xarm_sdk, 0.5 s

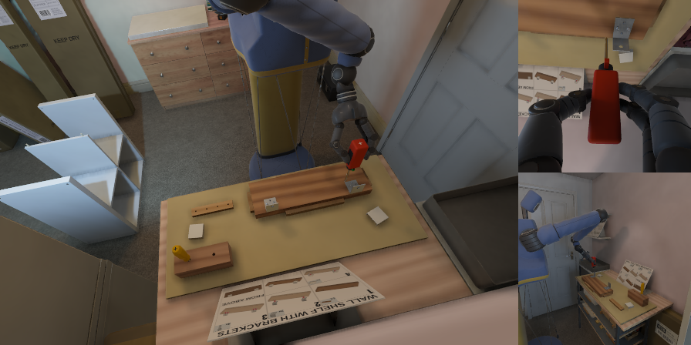R 694 48 259, 71 -1 -71, 2 100 1, 36, tips 0 -29 175, 15 29 177, -15 29 177. Camera 1126 -333 914, -57 7 -82, 22 97 -7
arm.set_servo_cartesian([694.0, 47.5, 259.2, 179.6, 45.0, 178.7])
arm.set_gripper_position(198)
arm.move_thumb(0.0, -28.8, 175.5)
arm.move_index(15.2, 29.2, 177.5)
arm.move_middle(-15.2, 29.4, 177.4)

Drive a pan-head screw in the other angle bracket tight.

arm.set_servo_cartesian([693.6, 74.2, 238.7, 179.3, 44.7, 178.8])
arm.set_gripper_position(115)
arm.move_thumb(0.0, -1.0, 164.5)
arm.move_index(15.2, 6.3, 169.5)
arm.move_middle(-15.2, 7.0, 170.3)
